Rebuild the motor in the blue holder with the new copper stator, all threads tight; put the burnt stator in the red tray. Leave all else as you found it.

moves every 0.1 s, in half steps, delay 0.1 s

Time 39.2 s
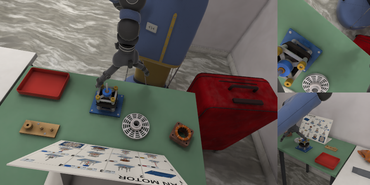C553 R500647378498600499588502547152t500380656i515619660m485618660e413519430

R527500511
R521500520t500507505
R514500526
R505494525
R498488519
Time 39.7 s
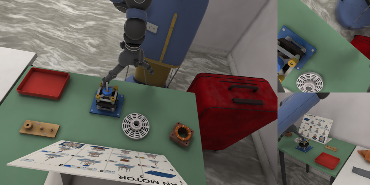C553 R505647381498600499587502549152t500381657i515619660m485618660e416518428

R487484507
R478482494
R472484475e481506516
R473486459t500498499e488504509
R483490469t500496497
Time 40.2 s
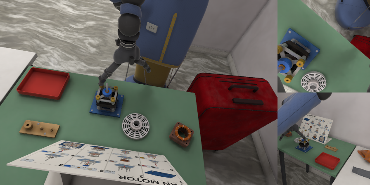C553 R499643379500600500588500548152t500386660i515619660m485618660e412518433

R496496489t500495497
hold
Rt500498499
R502492500
R503474495500506500500t500500499
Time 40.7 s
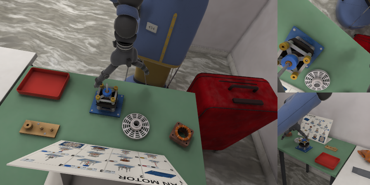C553 R498643376500600500588500547152t500381657i515619660m485618660e411518433

R507456492500512500500
R511446485500522502500
R515446476500530502500e520480506
R518458470500534500500e520486496
R516476470500536500500e516494486
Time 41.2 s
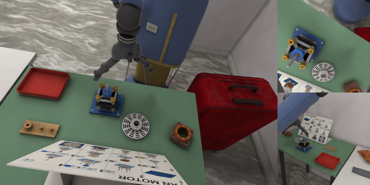C553 R500631372500600500595500530152t500381656i515619660m485618660e414514435

R514490470502538500500
R516496470500538500500
R516496470500538500500
R518496470500538500500
R518498470500538500500e517506476
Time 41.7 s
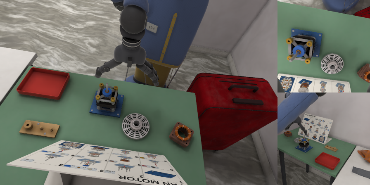C553 R503629363500600500600500496152t500381656i515619660m485618660e418514430

R516498470500538502500
R516498470498538502500
R516500470498538500500
R516508468500536500500
R516518470500536500500
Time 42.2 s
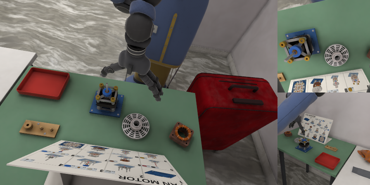C553 R507630355500600500592500461152t500381656i515619660m485618660e423516423

R518536470500536500500e510526461
R516552472498536500500e507532458
R512558479498528500500e501536459
R510550488498516500500e497534468
R505528495498508498500e494522483
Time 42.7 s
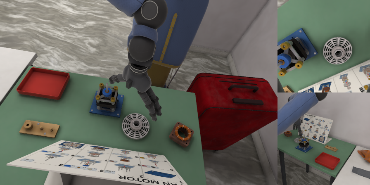C553 R510642348499600501577501436152t500381656i515619660m485618660e427522412

hold
R503496503500500500500
R503498503
hold
R506500499
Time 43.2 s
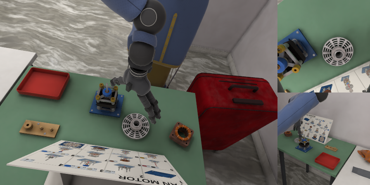C553 R510644347500600500576500435152t500381656i515619660m485618660e426524410

R525506491
R541514483
R534520487
R516518497
R505510513
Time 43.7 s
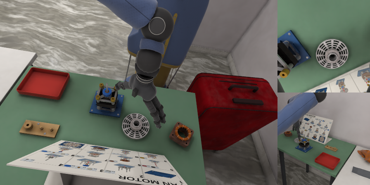C553 R516648344499600501576501435152t500379655i515619660m485618660e431526405

R503506524t500503503
R496504528
R487502523t500504504e464506522
R481502514e462506522
R477504505t500504504e461510521
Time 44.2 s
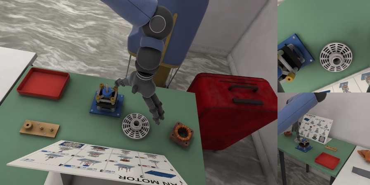C553 R515648349498600502576503435152t500380655i515619660m485618660e431526405

R476504493
R482502481t500505504
R495502475
R507502474
R518500480t500506505
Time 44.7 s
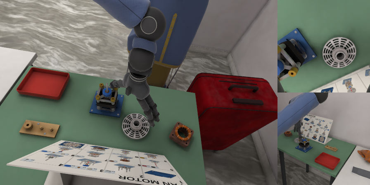C553 R510648346499600502575502434152t500379655i515619660m485618660e428527407

R526500488t500507505
R529500500
R529500510t500508505
R521500522
R510502528t500507505e476504511
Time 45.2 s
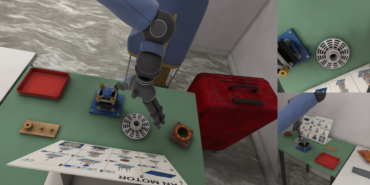C553 R516648344498600502577503436152t500381656i515619660m485618660e433526404

R498502529
R487504525t500504504
R479504515t500503503
R472506504t500502502
R476506493t500502502
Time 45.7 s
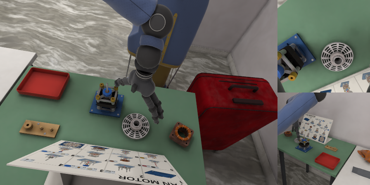C553 R514647349497600502575504434152t500383658i515619660m485618660e431525406

R482504483t500502502
R495502477
R507502474495498495500
R518502478e503506493
R526500486
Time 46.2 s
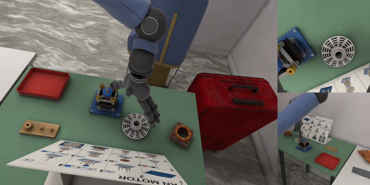C553 R511648344499600501575502434152t500380656i515619660m485618660e428527406

R531500500
R527502513t500506504
R519502522
R510502528
R498504529
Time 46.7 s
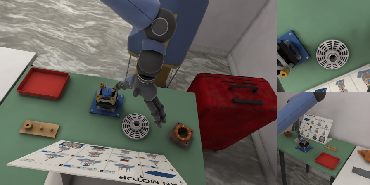C553 R516647345498600502577503436152t500382657i515619660m485618660e433526404

R485504528
R477506517t500502502
R472506504
R476506491t500501502e466512515
R482504481
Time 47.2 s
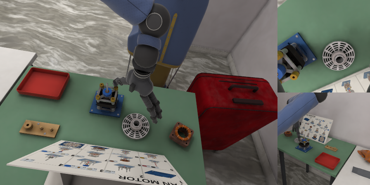C553 R512647349498600502575503434152t500381657i515619660m485618660e429526407

R495502477
R507500474
R518500478t500505503
R526502486
R531502500t500506504
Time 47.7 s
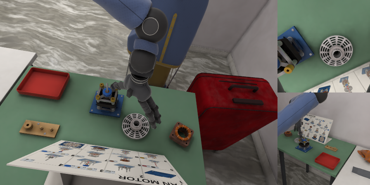C553 R512648343499600501576502435152t500379655i515619660m485618660e429527406

R529500512
R522500524t500506505
R511502530t500506504e480504510
R496504529
R485504526t500503503
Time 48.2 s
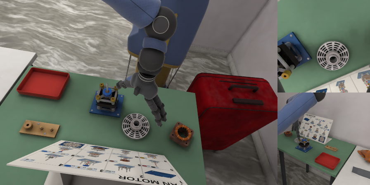C553 R517647347498600502576503436152t500383658i515619660m485618660e433525404

R477506515t500502502
R472506504t500501502
R476506491t500502502
R482504483t500502502
R495502477
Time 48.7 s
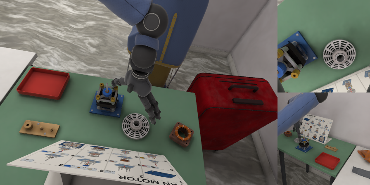C553 R511647348498600501575502434152t500380656i515619660m485618660e428526407

R507502474t500504503
R520500477e508504490
R528500486
R531500500t500506505
R527502513
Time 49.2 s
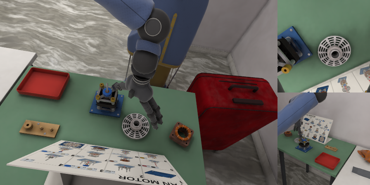C553 R513647343499600501576502435152t500379655i515619660m485618660e430526405

R519502522t500506505
R510502528
R496504531
R485506528t500503502
R477506515t500502501
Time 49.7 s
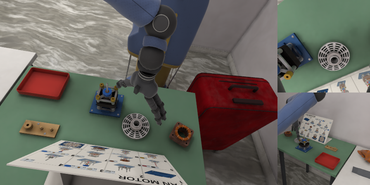C553 R516647348497600502576503435152t500384659i515619660m485618660e432525405

R472506504t500501500
R476506491e465512516
R482504483
R493502487
hold
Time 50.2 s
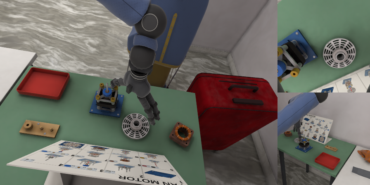C553 R510647347499600501575502434152t500380655i515619660m485618660e427526408

R502500500
R502500500
R502500498t500505504
R506500489
R511500477t500505505
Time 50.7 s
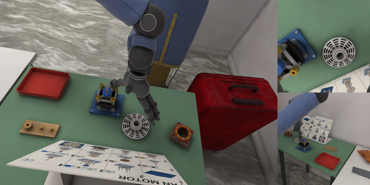C553 R510647347499600501575501434152t500380655i515619660m485618660e427526408

R522502479t500506505
R530502489
R532500505t500507505
R527500521
R515502530
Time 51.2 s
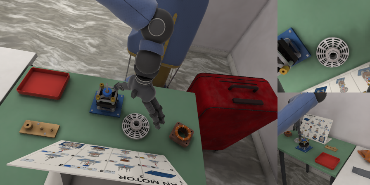C553 R515647344498600502577502436152t500381656i515619660m485618660e432526404

R501504533t500505504e473506516
R493498526t500503503
R491492514t500502502
R487488499t500500501
R481484488t500498499
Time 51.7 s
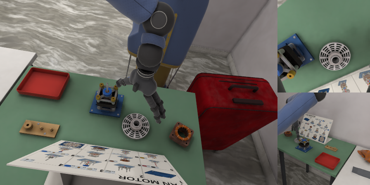C553 R515645349498600501576502435152t500386660i515619660m485618660e431525407

R465484491t500498498
R455486501t500497497
R468490505t500497497
hold
hold
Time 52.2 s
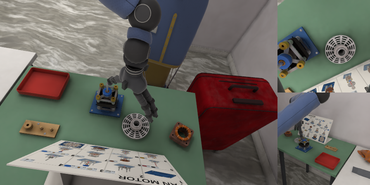C553 R507643348500600500576500435152t500382657i515619660m485618660e423525412

R504498501
R504498499
R509500484e514500489
R517502464e528502476
R523504446e535508464
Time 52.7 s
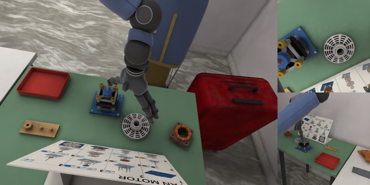C553 R508643345500600500576500435152t500381657i515619660m485618660e424525411

R522506438e535512462
R497506447e517512476
R470502464e493510495
R442498486e469508517
R426496499e455508530
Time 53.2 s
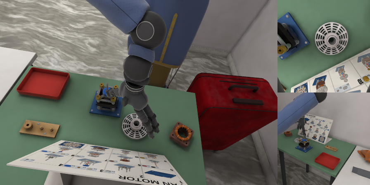C553 R506644332500600500576500435152t500381657i515619660m485618660e430526405

R431496504e455506530
R448496505
R472498502
hold
hold
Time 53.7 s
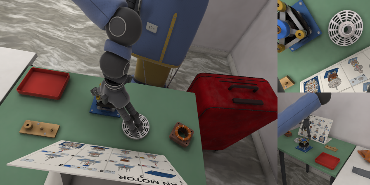C553 R492644333501600500576500435152t500381657i515619660m485618660e421527412

hold
R527506492
R546516486
R538522488
R516518499
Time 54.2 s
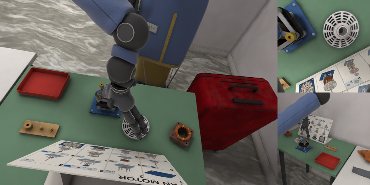C553 R498647331500600500576500435152t500380656i515619660m485618660e424528408

R505510513
R503506524t500504504e486504509
R498504527t500505504
R489502525t500506505
R479502515
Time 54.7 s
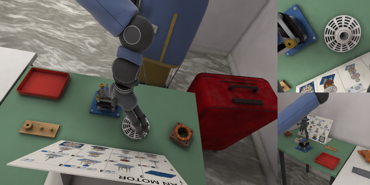C553 R498648335498600501576503435152t500379654i515619660m485618660e426528407

R473502506t500505505
R476504493t500505504
R482504481t500505504
R495502475
R505500474t500506505
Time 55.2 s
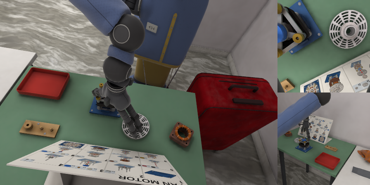C553 R493648334498600501575502434152t500379655i515619660m485618660e422529409

R518500478t500507506
R526500488t500508506e510504490
R531500500t500509507
R529500512t500510507
R521502522
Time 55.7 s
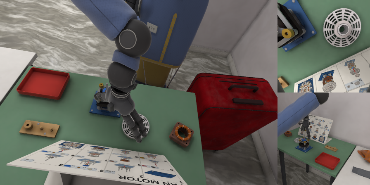C553 R497648330498600502577503436152t500379655i515619660m485618660e427528406

R510502528t500509507
R496502528t500508506
R485504526
R477506515t500504503
R473506506t500502502
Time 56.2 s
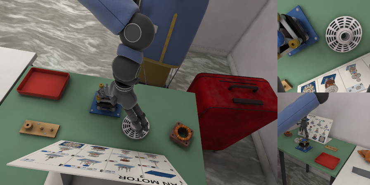C553 R498647336497600502576503435152t500385659i515619660m485618660e426527408

R474506491t500501501
R480506482e475514507
R493504475t500503502e490510500
R507500474
R518500480
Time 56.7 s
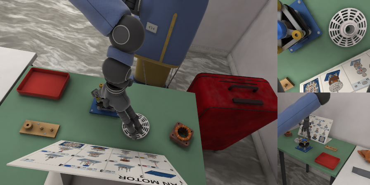C553 R493648332498600502575502434152t500380655i515619660m485618660e423528409

R526500486
R528502498t500507506
R527502511
R519502522t500508506
R510502528
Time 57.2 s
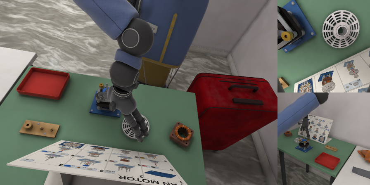C553 R498647331498600502576503435152t500380656i515619660m485618660e427528406

R498504529t500507505
R487504525
R477504515e460508523
R472504504t500503502
R474504491t500502502
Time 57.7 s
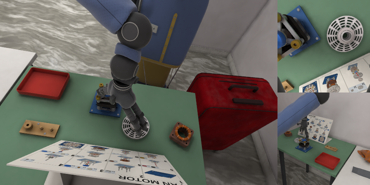C553 R496647336497600501575503434152t500384659i515619660m485618660e425528408

R479504480t500502502
R493502475
R507502474
R518502480
R526500488
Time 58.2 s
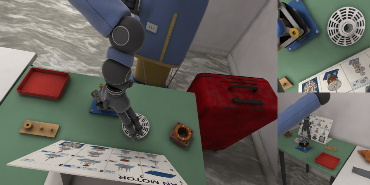C553 R493648331499600502575502434152t500379655i515619660m485618660e424529408

R529500500t500507505
R527502511t500507505
R521502522t500507505
R510504528e476508513
R496504528t500507505e470506521
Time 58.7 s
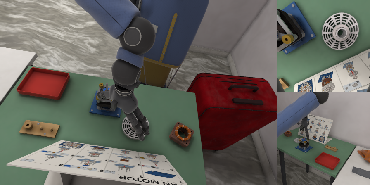C553 R499647332498600502576503435152t500381656i515619660m485618660e427528406

R487504525
R479504515t500505504
R472504504t500503503
R472504492t500502502
R480504482
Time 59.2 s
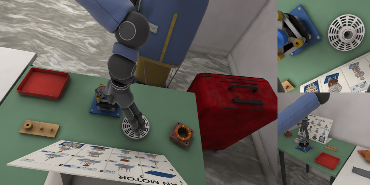C553 R495647336498600501575502434152t500382657i515619660m485618660e424528409

R495502475t500504503
R507500474
R518500478
R526500486
R531502500
